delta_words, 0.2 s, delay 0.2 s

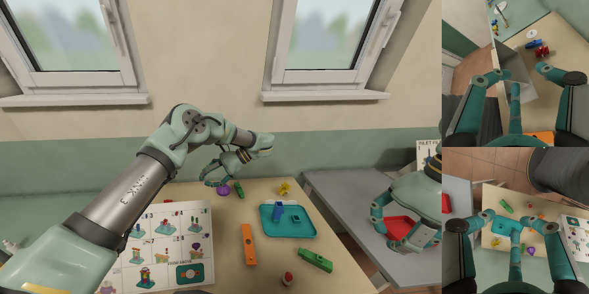R 345 302 165, 0 100 0, -98 0 20, 39, tips 0 -47 147, 15 9 147, -15 9 147. L -58 372 415, -82 56 -9, -11 1 99, 38, tips 0 47 146, 15 -8 147, -15 -9 146. Base. Head 12 30. Camera 688, 0 50 87, 100 0 0

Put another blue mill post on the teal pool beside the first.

R right 1 close 1t500500500i500500500m500500500 L left 31 away 6 tipnear 5 cw 5 tipright 5 open 1t500500500i500500500m500500500 B500500500 E500500
